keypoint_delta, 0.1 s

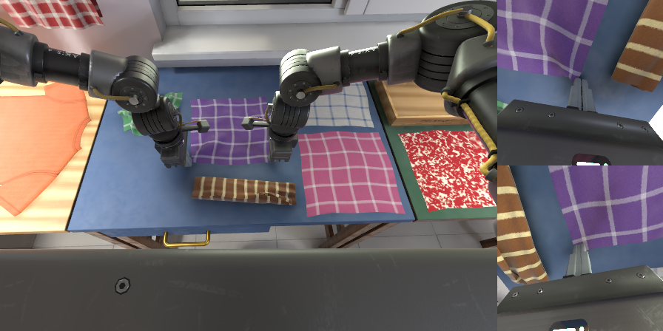R 69 614 355, -9 100 2, -4 -2 100, 0. L -176 614 339, 10 99 2, 5 2 -100, 0. Base. Head 0 62. Camera 1408, 0 88 47, 100 0 0

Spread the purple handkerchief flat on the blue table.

R500492501501500485499500515 L500492503500500491500500504 E499500
